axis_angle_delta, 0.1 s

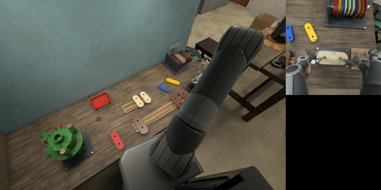R 475 -532 111, 45 7 -89, 18 -98 2, 125, tips 0 -76 176, 30 111 168, 0 73 178, -30 110 169. Base. Head -23 55. Camera 7 128 853, 53 -22 -82, -39 -92 0

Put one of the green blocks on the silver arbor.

position: 0.0 0.1 0.1; gripper: 12.6; thumb: 0.0 -0.1 0.0; index: 0.0 1.2 -1.0; middle: 0.0 -0.1 0.0; ring: 0.0 1.3 -1.1
base: 0.0 0.0 0.0
